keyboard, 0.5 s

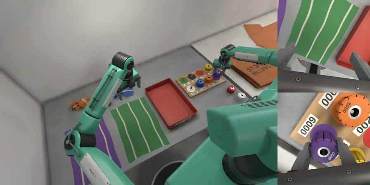R 524 899 800, 0 100 -1, -96 0 27, 49. L -104 639 477, 0 100 0, 78 0 63, 110. Base. Camera 957, -7 80 59, 100 9 0

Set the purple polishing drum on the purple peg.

R> a1 f17 s1 x16
